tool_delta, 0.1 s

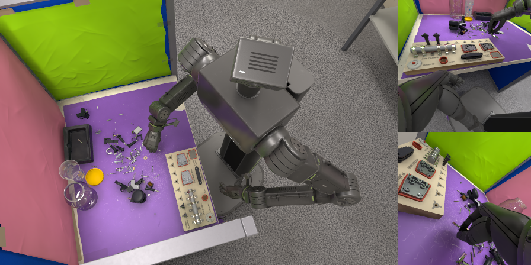R -145 1352 441, -9 99 -10, -27 -12 -96, 0, tips 13 32 104, 14 46 105, 5 37 55, -8 35 50, -18 34 45. L 192 1344 303, 8 73 68, 88 -38 30, 81, tips 13 10 103, 18 -89 104, 3 -90 105, -11 -90 102, -24 -88 86. Base. Camera 1385, 4 93 36, 100 -4 0

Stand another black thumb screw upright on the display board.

R504492518509506503501t501507497i501494498m500500500r499501499l501500501 L500499500 B500500500
